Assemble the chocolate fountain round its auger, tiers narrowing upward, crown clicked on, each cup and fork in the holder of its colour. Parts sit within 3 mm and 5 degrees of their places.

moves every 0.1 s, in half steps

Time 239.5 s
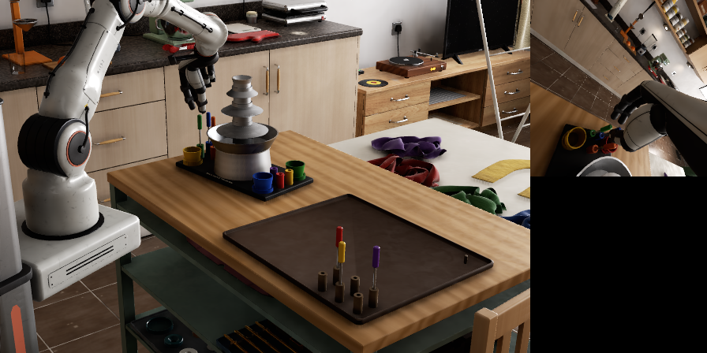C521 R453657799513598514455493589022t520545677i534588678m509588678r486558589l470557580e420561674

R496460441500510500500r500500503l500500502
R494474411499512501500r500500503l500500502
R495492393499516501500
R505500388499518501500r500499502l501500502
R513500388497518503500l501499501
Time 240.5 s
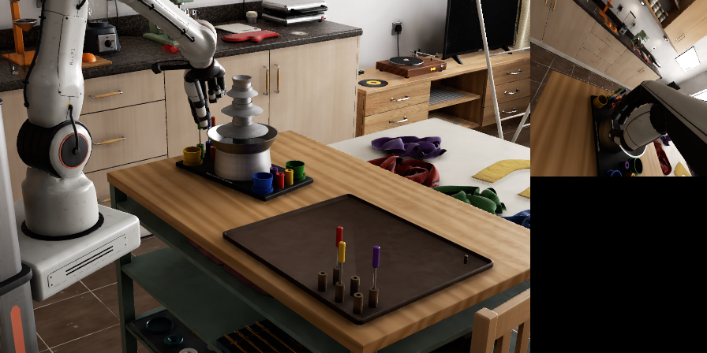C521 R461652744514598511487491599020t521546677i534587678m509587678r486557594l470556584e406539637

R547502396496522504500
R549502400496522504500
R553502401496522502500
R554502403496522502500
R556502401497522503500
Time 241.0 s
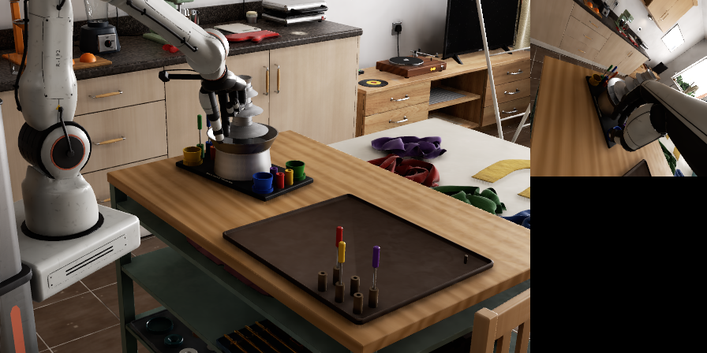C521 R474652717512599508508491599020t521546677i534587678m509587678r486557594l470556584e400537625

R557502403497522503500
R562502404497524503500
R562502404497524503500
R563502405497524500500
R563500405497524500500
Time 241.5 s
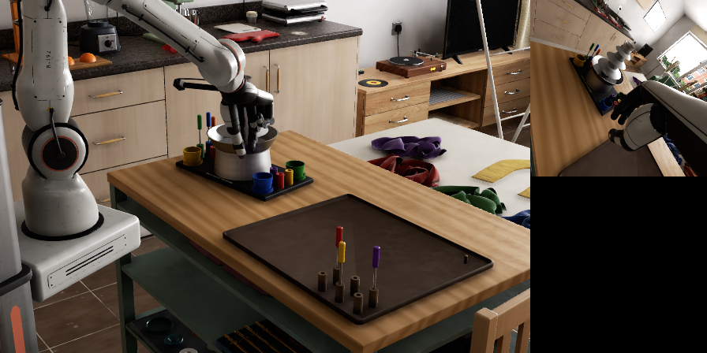C521 R490652691511599506529491595020t521546677i534587678m509587678r486557594l470556584e397537621

R562500407497522503500
R564502404497522503500
R564502404499524501500
R562502407499524501500
R562502404499524501500
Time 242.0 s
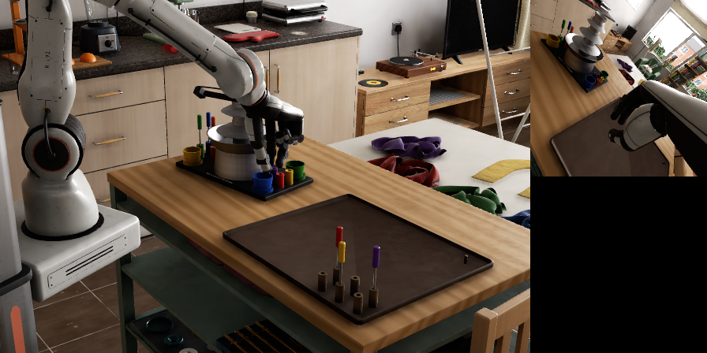C521 R507653665509599505549491587020t521546677i534587678m509587678r486557594l470556584e401537621

R563500405499524501500
R562500407499522501500
R563500405499522501500
R560502405499522501500
R562502404497522500500
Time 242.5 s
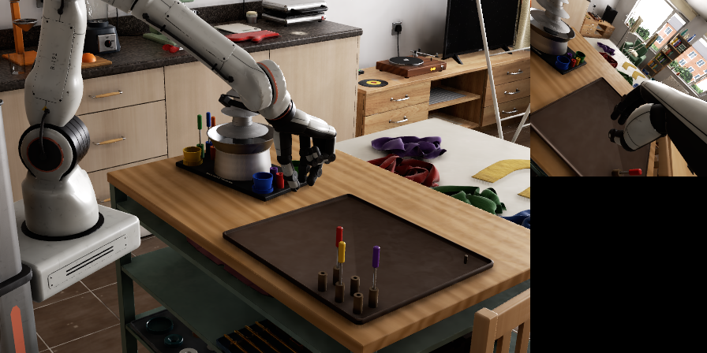C521 R523653640508600504566492575020t521546677i534587678m509587678r486557594l470556584e410539619

R563500405497522500500
R563500405500522500500
R562500407500520500500
R562500404500520500500
R559500407500520500500
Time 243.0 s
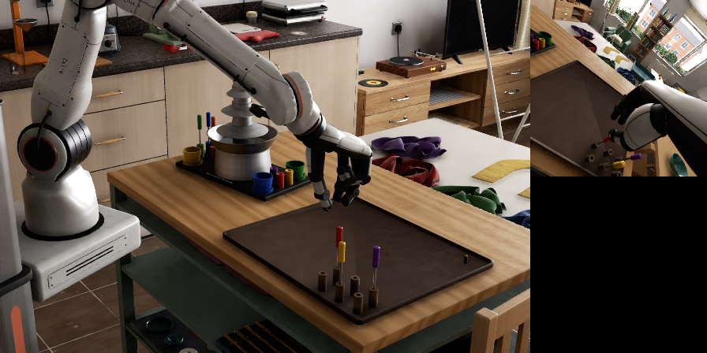C521 R539653614507600504579492560020t521546677i534587678m509587678r486557594l470556584e423542612

R560502405499520499500
R562502407499520499500
R559504410500518500500
R551512421500516500500
R534526447499512499500
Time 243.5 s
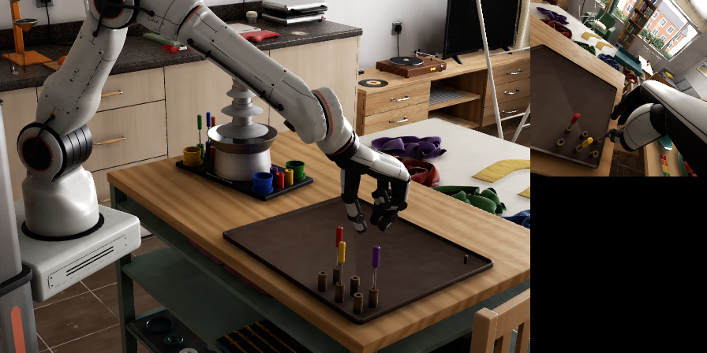C521 R554656590506600504588493547020t521546677i534587678m509587678r486557594l470556584e436549603

R519528471497508497500
R507514490
hold
hold
hold
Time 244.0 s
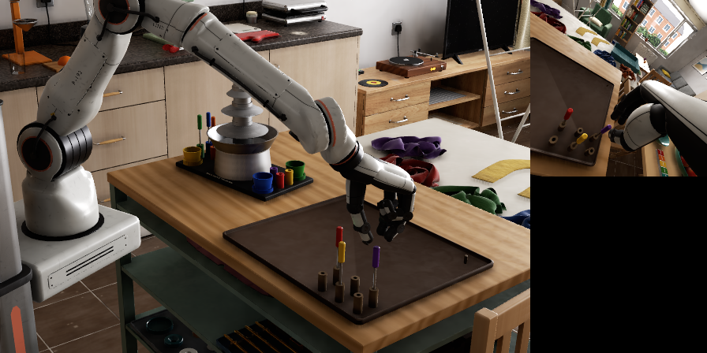C521 R556659588507600503589492545020t521546677i534587678m509587678r486557594l470556584e438551602

hold
hold
R496500504
hold
R497498503
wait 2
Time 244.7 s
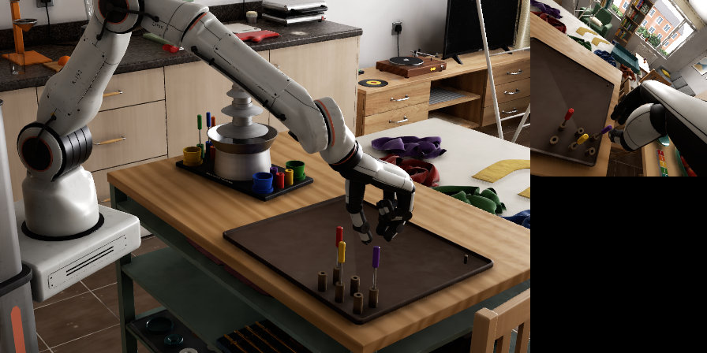C521 R555659588507600503589492545020t521546677i534587678m509587678r486557594l470556584e438551602

R497510503
R496524504
R497534503
R497536500
R497530500
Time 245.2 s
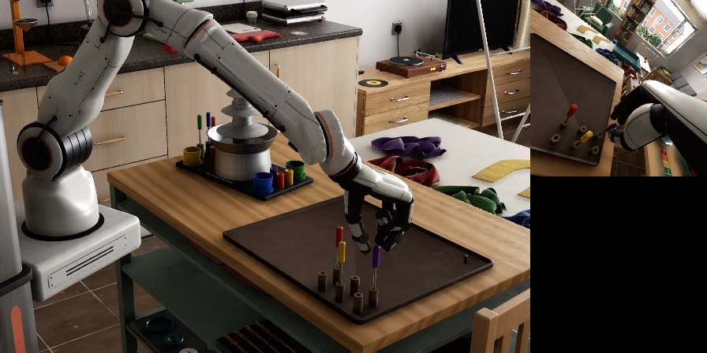C521 R555666588507600503589493545020t521546677i534587678m509587678r486557594l470556584e441553601

R497520500
R499508501501500499500
hold
hold
Rt500503500i500496500m500497500
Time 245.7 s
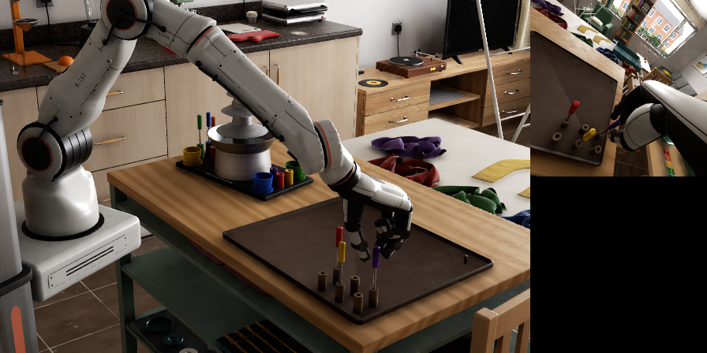C521 R555669588507600504589492545020t521546677i534587678m509587678r486557594l470556584e442554600

R499496501t500505500i500494500m500495500
Ri500494500m500495500
Rt500504500i500494500m500494500
Rt500504500i500494500m500495500
Rt500504500i500494500m500494500
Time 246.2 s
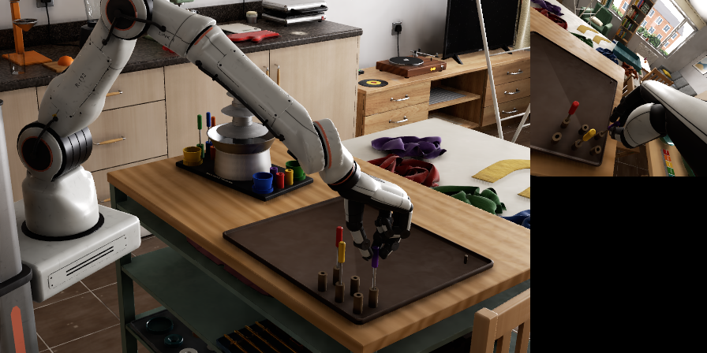C521 R555668589507600504589492545006t521552677i534578679m509579678r486557594l470556584e442554600

Rt500504500i500495500m500494500
Rt500503499i499498499m500498499
Rt501507497i499497498m500498497r500500497l500500498
R497496500t501511496i498496498m500497497r500500496l501500496
R497478500t501510497r500500496l501501496
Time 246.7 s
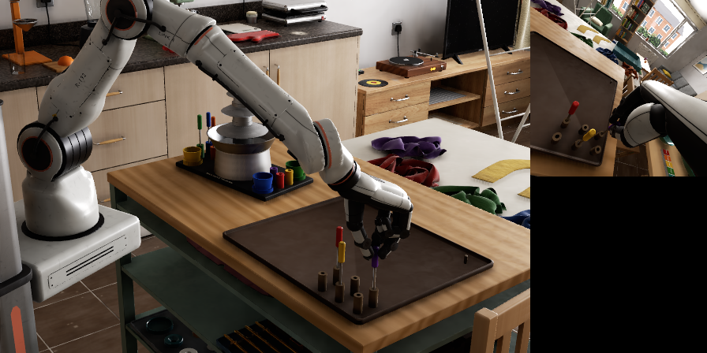C521 R555668589507600504589492545002t521553676i534576678m509578678r486557592l470556583e441554600

R499454501m500495498r500500496l501501496
R499426504i499495498r500500496l501501496
R495410514r500501496
R484428546r500501496l500501497
R475460581r500501496l500501497
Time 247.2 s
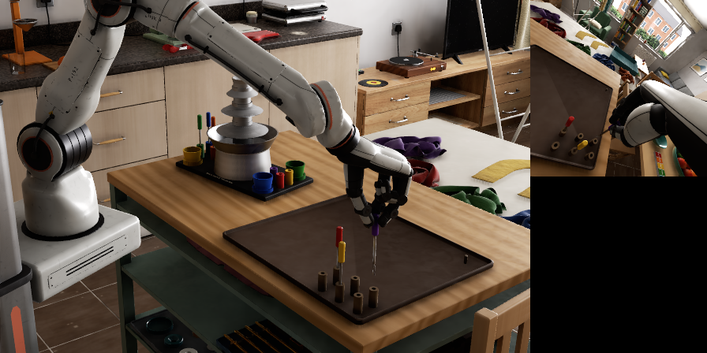C521 R554651593508600504589491545001t521554676i534575678m509578678r486558585l470557577e433548605

R470486601
R467494604r499501497l500501497
R467498604
R467498604r499502498l500501498
R467498604
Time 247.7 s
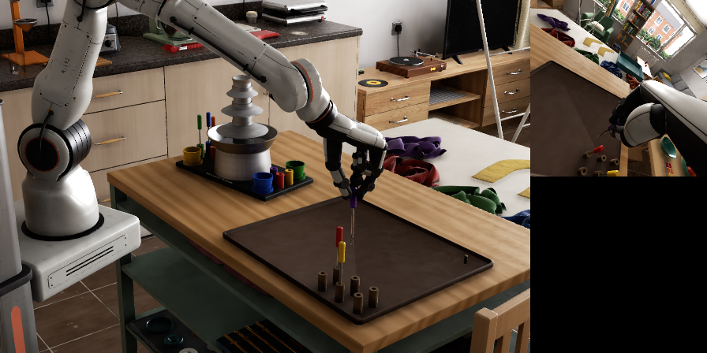C521 R546649621507600503589492544001t521554676i534575678m509578678r486559581l469559573e422542615

R465498603
R466496605r500502499
R467496604
R468498603
R467498604
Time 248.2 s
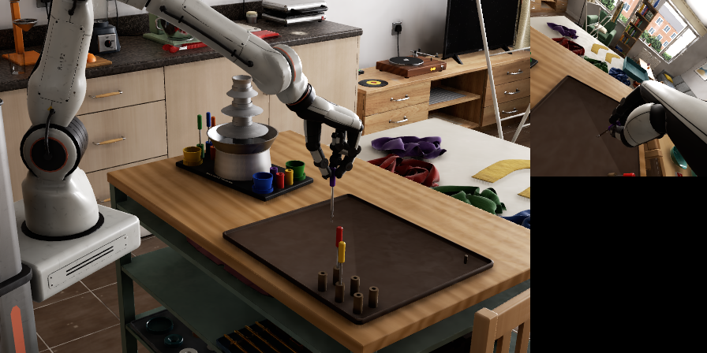C521 R538649649507600503589492544001t521554676i534575678m509578678r486561580l469559572e414539621

R466496605
R467496601501500501500
R467498601
R468496603
R467496604
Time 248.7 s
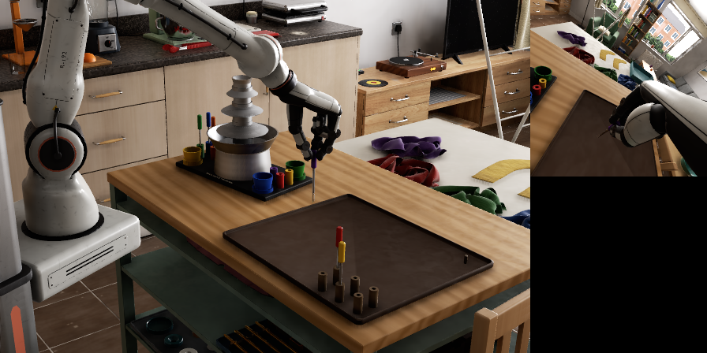C521 R529648677507600503589492545001t521554676i534575678m509578678r486561580l469559572e411539626

R468496603
R468498603
R467498604
R467498604
R467498601
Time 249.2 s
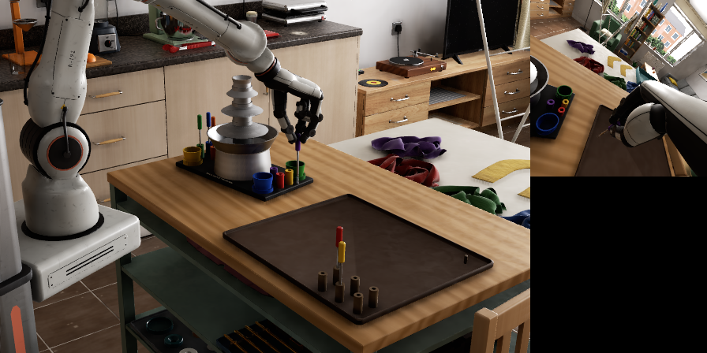C521 R522648703507600503589492545001t521554676i534575678m509578678r486561580l469559572e413540633

R467498601
R467496601
R468498603
R468498603
R468500600
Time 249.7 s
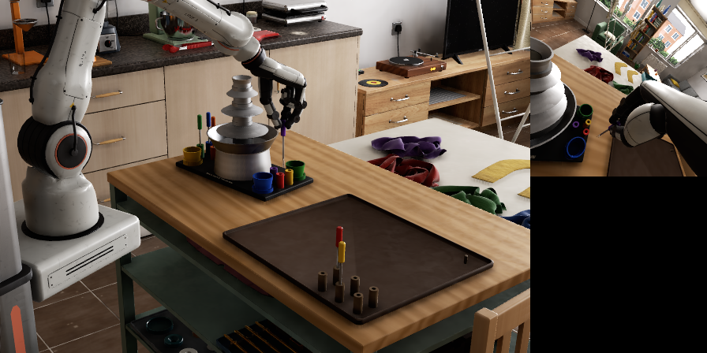C521 R512648735506600503589493544001t521554676i534575678m509578678r486561580l469559572e416543644

R470504593
R476518571
R485528544
R493520516
hold
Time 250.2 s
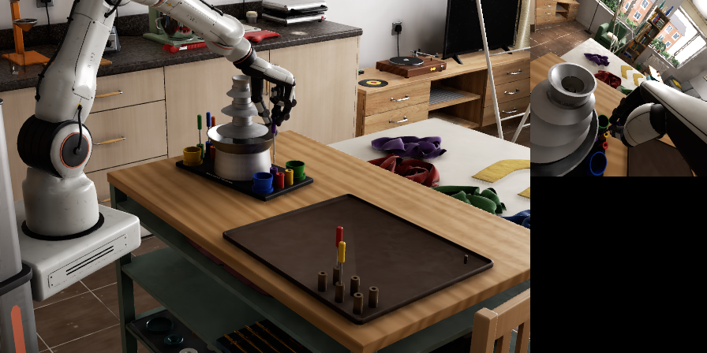C521 R507653752506600504589493544001t521554676i534575678m509578678r486561580l469559572e419548654

hold
R501498496
hold
hold
R501498496
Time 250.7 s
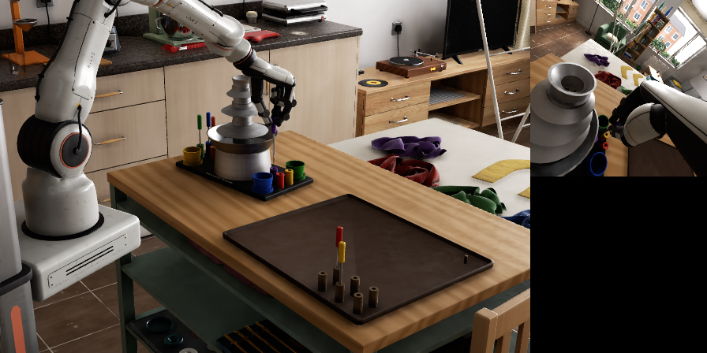C521 R507653751506600504589492545001t521554676i534575678m509578678r486561580l469559572e419548654

hold
R500498494
hold
hold
Ri499497499
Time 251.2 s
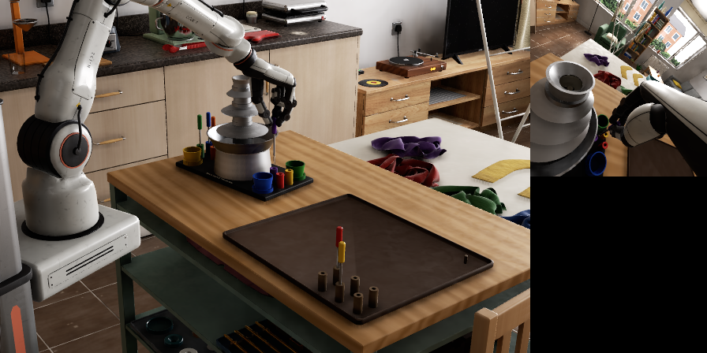C521 R508653751506600504589492545001t521554676i534575678m509578678r486561580l469559572e419548654

R500498500499500501500
R500500503497500503500
R500504506
R499506501
R499506499
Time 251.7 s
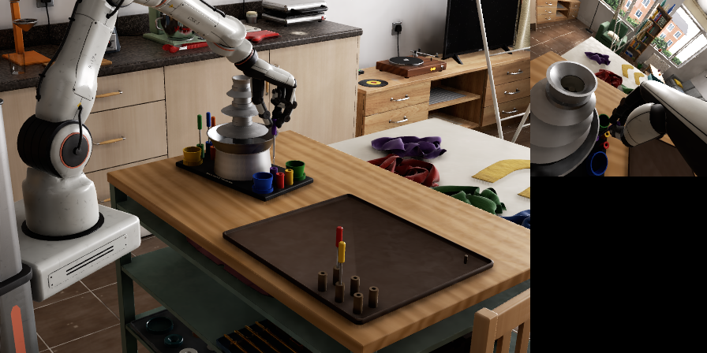C521 R508654752505600503589494545001t521554676i534576678m509578678r486561580l469559572e420549655

R500508497
R500512497
R500512497
R499510499
hold
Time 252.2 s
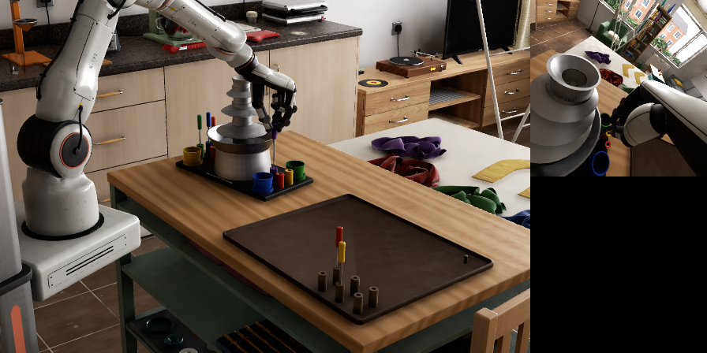C521 R508657752505600503589494545001t521554676i534576678m509578678r486561580l469559572e421549656

hold
R500498497
hold
hold
hold
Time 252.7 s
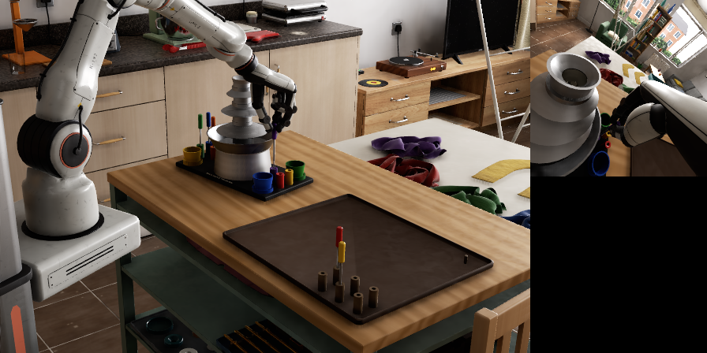C521 R508657752505600503589494545001t521554676i534576678m509578678r486561580l469559572e421549656

R497508494
R496518493t501506498i499497499m499496498
R497522494t500505499i499498499
R499518499t500504499m500497499r500500501l501500501
R500516497t500503499i500498499m500498499r500499502l501499502
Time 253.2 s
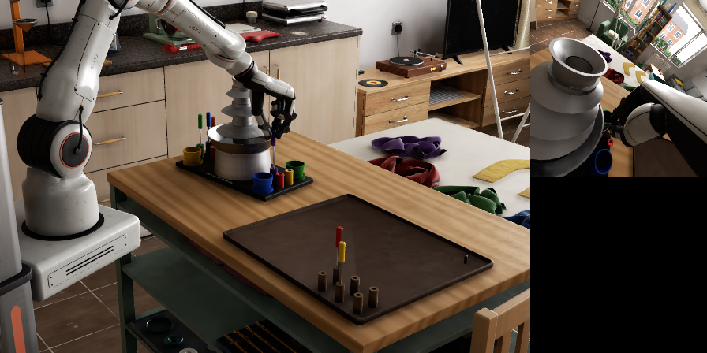C521 R507662751505600503589494545002t521553676i534576678m509578678r486561580l469559573e422550657

R500516497t500503499r500499503l501499503
R500518497t500502499m500498499r500499503l501499504
R499518499i499499500r500499503
Rr500499503l500499503
R499500499
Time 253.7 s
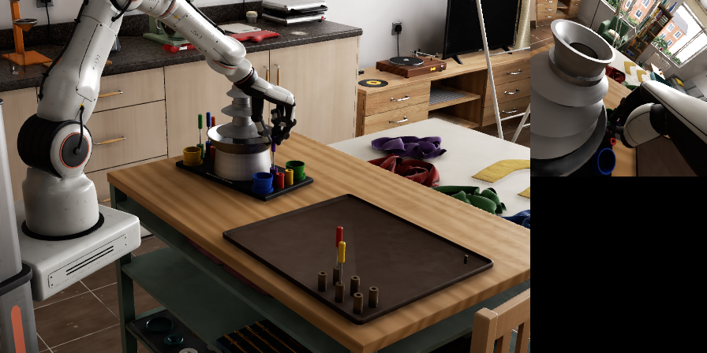C521 R507666751505600503589494545003t521553676i534576678m509578678r486559585l469557577e423551659

Rr500499502l501499502
Rm500499500
Rt500499500i500501500m500501500l501500501
hold
hold
Rt501499500i500501500m500501500
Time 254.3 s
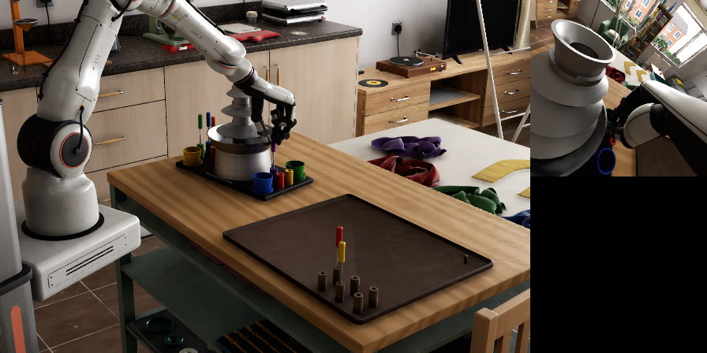C521 R507666751505600503589494545005t521551676i534577678m509579678r486558587l470557579e423551659

hold
Rt500499500i500501500
Rt499499500i500501500m500501500
Rt499499500
Rt499499500i500501500
Rt499499500i500501500m500501500
hold
